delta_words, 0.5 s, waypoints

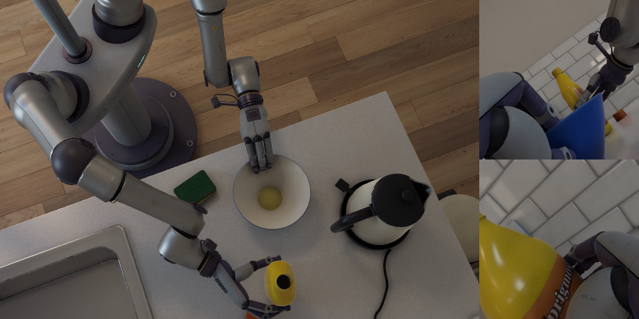R 87 1231 34, 97 22 14, 14 0 -99, 91, tips 18 -2 137, 27 105 139, 6 105 138, -17 104 133. L 43 1272 321, 19 57 -80, -8 82 57, 0, tips 17 -38 136, 23 -56 138, 6 -53 135, -12 -53 134. Camera 2246, 0 97 26, 100 0 0

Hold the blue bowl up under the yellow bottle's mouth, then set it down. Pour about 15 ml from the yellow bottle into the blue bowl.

R left 2 down 2 near 1 tipaway 0 open 15t498475490i502525490m500526492r497526491 L away 2 tipaway 0 open 8t500504500i500494501m500496500r500495500
